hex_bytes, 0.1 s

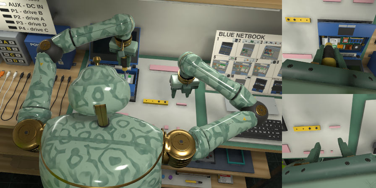R 200 871 650, -1 100 6, 100 1 9, 52. L -49 811 775, 1 100 -1, -96 1 28, 29. Base. Camera 1842, 3 80 60, 100 -3 0

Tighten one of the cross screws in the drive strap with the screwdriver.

80080080080080080087E7F28007FB8037FD5A4FF3800800800
